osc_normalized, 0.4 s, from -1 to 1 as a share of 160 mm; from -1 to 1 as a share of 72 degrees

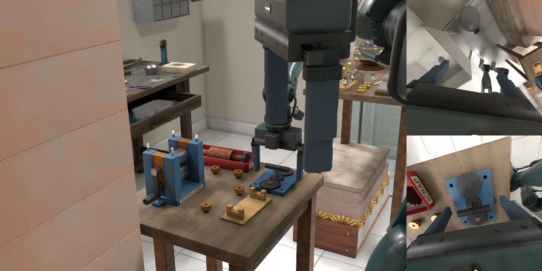R 271 -337 34, 0 0 -100, -77 64 0, 110. L 455 382 415, 0 0 -100, 0 -100 0, 110. Base. Camera 577 769 561, -10 -93 -35, -99 12 -4

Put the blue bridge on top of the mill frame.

[0.000, -0.001, -0.117, -0.007, 0.000, 0.001, -1.00, 0.000, 0.000, 0.000, 0.000, 0.000, 0.000, -1.00, 0.000, 0.000, 0.000]
